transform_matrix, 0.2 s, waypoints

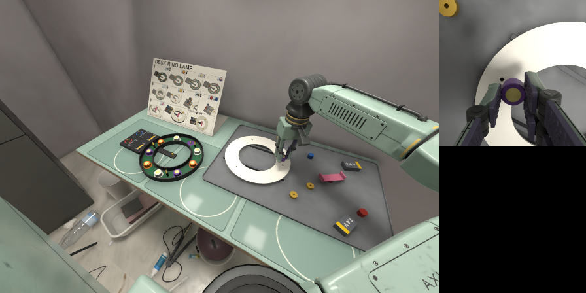R 712 37 85, 0 -1 -100, -53 85 -1, 24. Base. Head 28 43. Camera 229 39 520, 64 35 -68, 47 -88 0
matrix: -0.849 -0.528 0.002 0.712 -0.528 0.849 -0.006 0.037 0.002 -0.006 -1.000 0.085; gripper: 0.024
base: 0.000 0.000 0.000
head: 0.495 0.750

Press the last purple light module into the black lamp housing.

matrix: -0.896 -0.444 -0.003 0.706 -0.444 0.896 0.001 0.094 0.002 0.002 -1.000 0.085; gripper: 0.014
